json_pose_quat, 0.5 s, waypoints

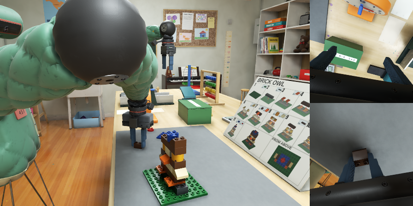R 577 -140 27, 0 0 -100, 82 -57 0, 30. L 824 252 294, 0 0 -100, 0 100 0, 110. Camera 446 -894 358, 25 94 -22, 97 -26 -1
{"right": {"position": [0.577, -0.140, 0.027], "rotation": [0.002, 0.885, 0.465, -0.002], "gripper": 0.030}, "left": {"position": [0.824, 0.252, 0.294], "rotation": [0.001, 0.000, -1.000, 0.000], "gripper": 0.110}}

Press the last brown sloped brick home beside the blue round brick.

{"right": {"position": [0.582, -0.161, 0.081], "rotation": [0.001, 0.934, 0.357, -0.002], "gripper": 0.000}}
